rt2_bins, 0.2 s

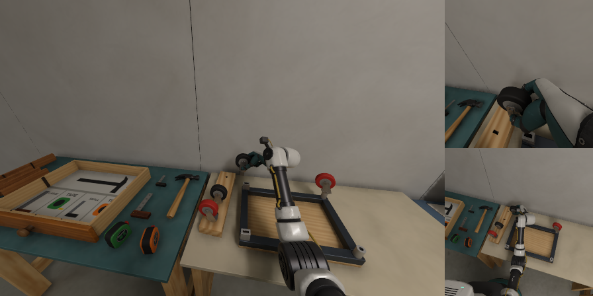R 731 -193 161, 20 70 -69, 96 -27 0, 30, tips 15 24 124, 24 69 126, 6 70 125, -10 43 56, -22 41 51. Base. Camera 149 -14 572, 88 -11 -47, -12 -99 1

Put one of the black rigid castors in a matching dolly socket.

0 113 121 126 127 128 127 213 128 128 128 128 128 128 128 128 128 128 128 128 128 128 128 128 128 128
